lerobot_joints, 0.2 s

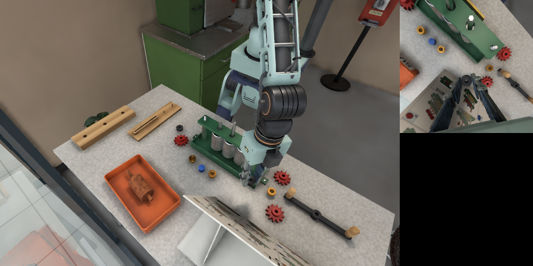R joints -6 44 26 96 -26 45 -10, 509 223 130, 1 0 -100, -81 58 -1, 28. Torso joints 437. Base. Camera 857 280 671, -55 -38 -75, -60 80 2
{"j1.pos": -6.1, "j2.pos": 43.8, "j3.pos": 26.3, "j4.pos": 96.2, "j5.pos": -25.9, "j6.pos": 45.5, "j7.pos": -10.2, "grip.pos": 20, "t1.pos": 437.2, "forward.pos": 0.0, "left.pos": 0.0, "turn_left.pos": 0.0}

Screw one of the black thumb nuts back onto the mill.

{"j1.pos": -0.7, "j2.pos": 41.0, "j3.pos": 34.3, "j4.pos": 99.0, "j5.pos": -29.6, "j6.pos": 49.2, "j7.pos": -33.7, "grip.pos": 0, "t1.pos": 437.2, "forward.pos": 0.0, "left.pos": 0.0, "turn_left.pos": 0.0}
